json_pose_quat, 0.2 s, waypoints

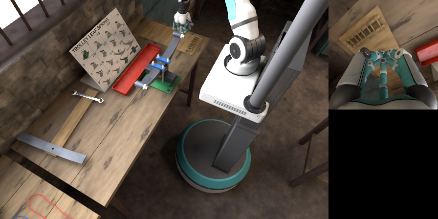R 492 -316 965, -1 0 -100, 100 7 -1, 13, tips 0 -15 145, 15 -4 145, 9 12 145, -8 12 146, -14 -4 146. Base. Camera 30 793 1923, 25 -47 -85, -88 -47 0
{"arm": {"position": [0.492, -0.316, 0.965], "rotation": [0.004, -0.683, -0.730, 0.001], "gripper": 0.013, "thumb": [0.000, -0.015, 0.145], "index": [0.015, -0.004, 0.145], "middle": [0.009, 0.012, 0.145], "ring": [-0.008, 0.012, 0.146], "little": [-0.014, -0.004, 0.146]}, "base": [0.000, 0.000, 0.000]}

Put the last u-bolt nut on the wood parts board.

{"arm": {"position": [0.496, -0.311, 0.917], "rotation": [0.001, -0.681, -0.732, 0.002], "gripper": 0.000, "thumb": [0.000, -0.008, 0.141], "index": [0.002, 0.001, 0.137], "middle": [0.001, 0.001, 0.137], "ring": [0.000, 0.004, 0.140], "little": [-0.002, 0.000, 0.139]}}
